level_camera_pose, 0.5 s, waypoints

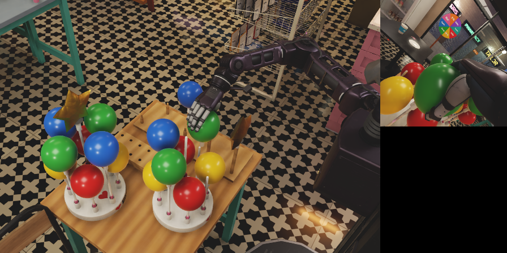R 79 844 785, -24 93 -27, -51 -36 -78, 81, tips 13 -12 102, 18 94 101, 3 93 103, -11 88 102, -24 87 86. Base. Camera 1204, 3 74 67, 100 -4 0
R520711446476593473449464422081t500500500i500500500m500500500r500500500l500500500 B500500500

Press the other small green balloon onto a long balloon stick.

R518714445476593473449465422080t498506501i499491503m501492501r500497501
